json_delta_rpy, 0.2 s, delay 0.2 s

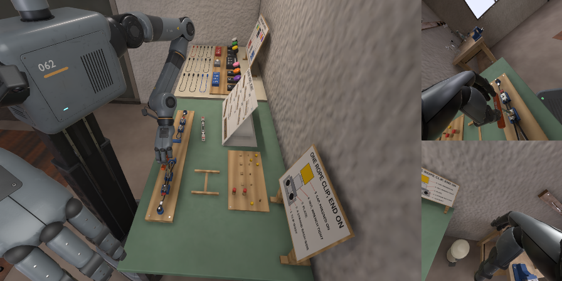R 477 -283 532, 0 0 -100, 100 0 0, 96, tips 17 -13 122, 29 106 123, 6 107 125, -18 107 121. L 238 126 160, 1 1 -100, -48 88 0, 30, tips 17 -24 124, 26 -70 125, 6 -70 124, -13 -40 67. Base. Camera 671 -299 794, -34 65 -68, 88 47 2

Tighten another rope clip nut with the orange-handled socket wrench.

{"left": {"position": {"x": 1.2, "y": 0.0, "z": 0.1}, "rotation": {"roll": -0.2, "pitch": -0.2, "yaw": 23.1}}}
